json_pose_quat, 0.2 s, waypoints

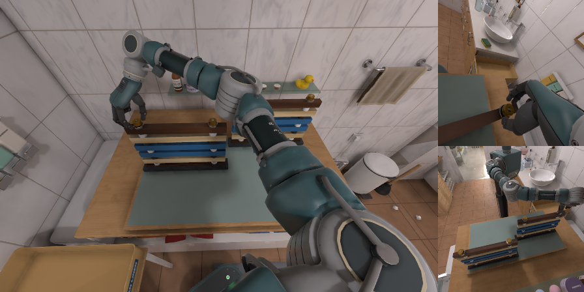R 635 -32 1148, 1 1 -100, -29 96 1, 35, tips 15 22 124, 24 72 126, 6 72 126, -10 40 66, -21 39 59. Base. Head -32 50. Camera 122 -44 1524, 55 -34 -76, -53 -85 0
{"arm": {"position": [0.635, -0.032, 1.148], "rotation": [0.004, -0.147, 0.989, 0.004], "gripper": 0.035, "thumb": [0.015, 0.022, 0.124], "index": [0.024, 0.072, 0.126], "middle": [0.006, 0.072, 0.126], "ring": [-0.010, 0.040, 0.066], "little": [-0.021, 0.039, 0.059]}, "base": [0.000, 0.000, 0.000], "head": [-0.559, 0.865]}

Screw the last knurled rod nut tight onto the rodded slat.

{"arm": {"position": [0.636, -0.032, 1.148], "rotation": [0.003, -0.216, 0.976, -0.002], "middle": [0.006, 0.073, 0.126], "ring": [-0.010, 0.040, 0.065], "little": [-0.021, 0.040, 0.059]}, "head": [-0.553, 0.867]}
